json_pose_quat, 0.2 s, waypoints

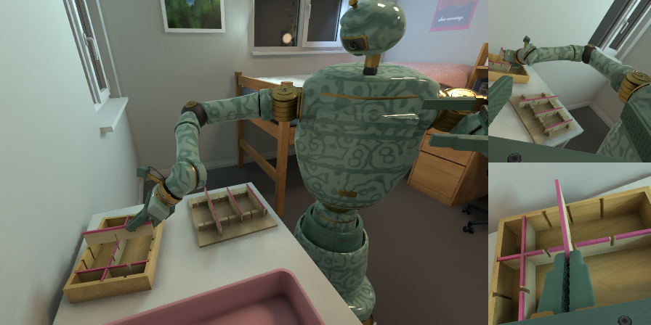R 519 -581 107, 37 -69 -62, -88 -47 -1, 3. L 432 51 409, -19 -98 -7, -95 16 28, 110. Base. Camera 892 -161 520, -86 -25 -44, -27 96 -1
{"right": {"position": [0.519, -0.581, 0.107], "rotation": [0.220, 0.770, -0.466, 0.376], "gripper": 0.003}, "left": {"position": [0.432, 0.051, 0.409], "rotation": [0.583, 0.543, -0.490, 0.354], "gripper": 0.110}, "base": [0.000, 0.000, 0.000]}

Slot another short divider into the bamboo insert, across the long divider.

{"right": {"position": [0.523, -0.584, 0.105], "rotation": [0.224, 0.767, -0.471, 0.374], "gripper": 0.000}, "left": {"position": [0.431, 0.051, 0.409], "rotation": [0.583, 0.542, -0.490, 0.355]}}
